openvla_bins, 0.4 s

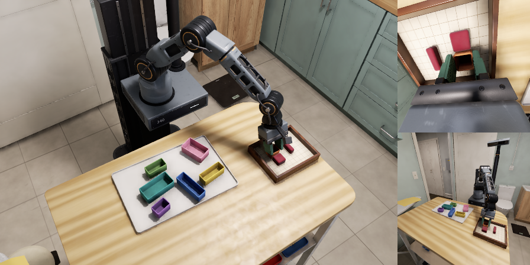R 278 56 1276, 16 82 54, -86 39 -33, 36. Base. Camera 1930, 0 -64 -77

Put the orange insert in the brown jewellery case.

128 128 128 128 128 128 138 128 128 128
